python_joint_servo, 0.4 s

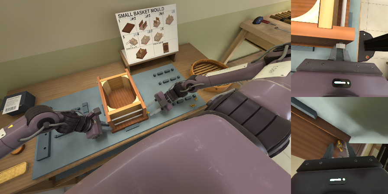R joints -5 92 -43 115 -13 37 -1, 336 -225 72, 17 86 -48, -85 -12 -51, 40. L joints 74 41 -95 111 -55 0 -126, 381 8 69, -10 -49 -87, -98 19 0, 16. Torso joints 740. Base. Head -35 56. Camera 114 -43 639, 46 -32 -83, -57 -82 0
right.servo_j([-0.079, 1.607, -0.748, 2.002, -0.227, 0.651, -0.014])
right.gripper.move(0.040)
left.servo_j([1.284, 0.715, -1.650, 1.933, -0.961, 0.000, -2.202])
left.gripper.move(0.016)
torso.move(0.740)
base.move(0.000, 0.000, 0.000)
head.move(-0.608, 0.975)

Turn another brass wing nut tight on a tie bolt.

right.servo_j([-0.078, 1.603, -0.747, 2.001, -0.231, 0.651, -0.015])
right.gripper.move(0.020)
left.servo_j([1.283, 0.718, -1.649, 1.935, -0.961, 0.001, -2.202])
left.gripper.move(0.000)
head.move(-0.605, 0.975)
